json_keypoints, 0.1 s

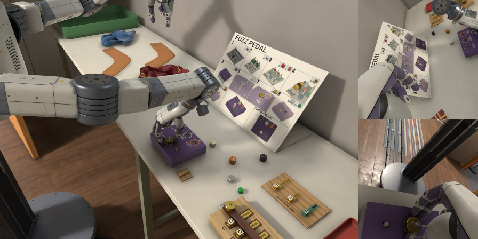R 578 -98 57, -1 1 -100, -100 4 1, 28, tips 15 25 124, 24 68 125, 6 68 125, -9 40 66, -21 39 59. L 583 271 323, 0 0 -100, -70 71 0, 38, tips 15 -11 124, 15 -83 126, 7 -44 74, -10 -40 66, -21 -39 60. Base. Camera 521 -760 627, 11 80 -60, 99 -12 1
{"right": {"points": [578.4, -99.6, 176.8, 601.5, -98.9, 56.6, 553.8, -97.2, 57.0], "thumb": [14.5, 25.1, 124.4], "index": [23.7, 68.0, 125.4], "middle": [6.5, 67.6, 125.3], "ring": [-9.5, 40.3, 65.6], "little": [-21.4, 39.4, 59.4]}, "left": {"points": [582.5, 270.5, 442.6, 562.4, 291.1, 322.5, 603.0, 250.1, 322.6], "thumb": [14.9, -10.6, 124.2], "index": [14.8, -83.1, 125.5], "middle": [6.6, -43.6, 73.7], "ring": [-9.6, -40.2, 65.7], "little": [-21.2, -38.9, 59.7]}, "base": [0.0, 0.0, 0.000]}

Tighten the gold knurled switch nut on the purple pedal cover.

{"right": {"points": [578.4, -99.7, 176.1, 602.1, -100.4, 56.2, 555.0, -100.1, 56.1], "thumb": [15.5, 26.1, 124.4], "index": [23.7, 68.1, 125.4], "ring": [-9.5, 40.3, 65.2], "little": [-21.3, 39.4, 59.5]}, "left": {"points": [582.1, 269.9, 443.0, 562.1, 290.4, 323.0, 602.7, 249.5, 323.1], "thumb": [15.0, -11.2, 124.8], "index": [14.7, -83.4, 125.2], "middle": [6.6, -43.7, 73.8], "little": [-20.7, -39.0, 59.0]}, "base": [0.0, 0.1, 0.000]}
